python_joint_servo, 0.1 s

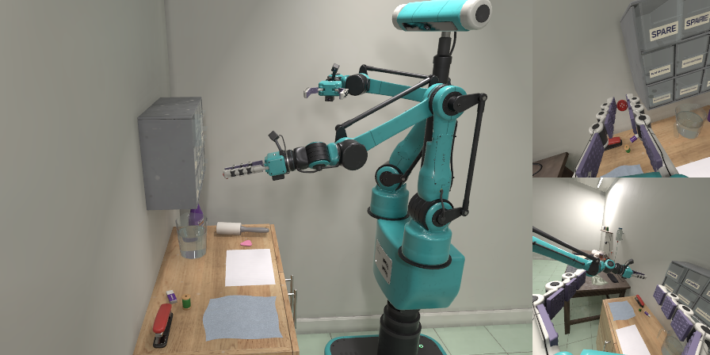R joints 38 -26 84 86 105 90, 343 -108 1401, 38 92 -7, 92 -38 -2, 116. L joints 9 1 116 50 18 126, 674 216 1229, 98 -9 -20, -10 -99 -5, 21. Torso joints 123. Camera 652 1391 1620, -7 -94 -33, -100 7 0
right.servo_j([0.656, -0.453, 1.471, 1.499, 1.833, 1.566])
right.gripper.move(0.116)
left.servo_j([0.152, 0.012, 2.019, 0.870, 0.316, 2.194])
left.gripper.move(0.021)
torso.move(0.123)

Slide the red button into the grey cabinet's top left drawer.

left.servo_j([0.058, -0.016, 1.914, 1.079, 0.171, 2.010])
left.gripper.move(0.015)
